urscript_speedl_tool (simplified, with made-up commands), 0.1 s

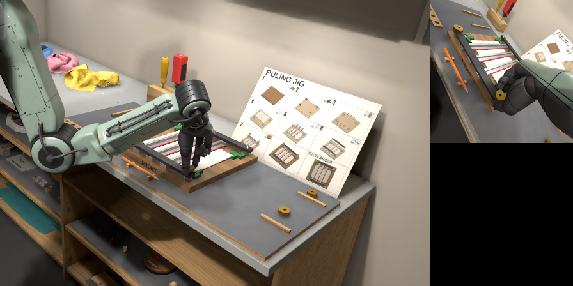R -4 565 1059, 0 100 -2, 21 2 98, 30, tips 19 32 149, 31 81 150, 8 81 150, -13 48 79. Base. Camera 1406, 5 42 91, 99 -12 0

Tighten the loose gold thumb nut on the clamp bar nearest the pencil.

speedl(in_tool([0.000, 0.000, 0.000, 0.00, 0.00, 0.17]), a=5)
rq_move(203)
set_thumb([0.000, 0.024, 0.000])
set_index([0.000, -0.030, 0.000])
set_middle([0.000, -0.025, 0.000])
set_ring([0.000, 0.000, 0.000])
set_base([0.000, 0.000, 0.00])
